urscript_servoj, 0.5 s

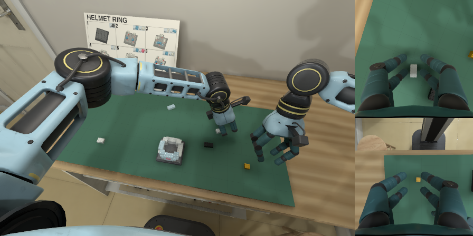R joints 89 56 -92 114 108 -99 -30, 353 -204 931, -37 1 -93, 1 100 1, 27, tips 19 -22 131, 19 21 131, -19 22 131, -19 -22 131. L joints 89 6 -107 79 -88 51 -87, 492 -110 845, 13 -35 -93, -94 -34 0, 26, tips 19 20 131, 19 -21 131, -19 -21 131, -19 21 131. Torso joints 662. Base. Head 10 53. Camera 127 11 1353, 58 10 -80, 17 -98 0
servoj([1.5614, 0.9782, -1.6029, 1.9884, 1.8770, -1.7272, -0.5293]) # right
rq_move(194) # right
set_thumb([0.019, -0.022, 0.131]) # right
set_index([0.019, 0.021, 0.131]) # right
set_middle([-0.019, 0.022, 0.131]) # right
set_ring([-0.019, -0.022, 0.131]) # right
servoj([1.5589, 0.1036, -1.8708, 1.3715, -1.5428, 0.8861, -1.5178]) # left
rq_move(197) # left
set_thumb([0.019, 0.020, 0.131]) # left
set_index([0.019, -0.021, 0.131]) # left
set_middle([-0.019, -0.021, 0.131]) # left
set_ring([-0.019, 0.021, 0.131]) # left
set_torso([0.662])
set_base([0.000, 0.000, 0.0000])
set_head([0.1749, 0.9320])

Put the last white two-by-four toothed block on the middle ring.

set_index([0.019, 0.022, 0.131]) # right
set_middle([-0.019, 0.023, 0.131]) # right
servoj([1.5303, 0.0961, -1.8831, 1.3498, -1.5529, 0.8680, -1.5380]) # left
rq_move(244) # left
set_thumb([0.019, 0.008, 0.131]) # left
set_index([0.019, -0.012, 0.131]) # left
set_middle([-0.019, -0.010, 0.131]) # left
set_ring([-0.019, 0.011, 0.131]) # left
set_base([0.000, 0.000, 0.0005])
set_head([0.1769, 0.9319])
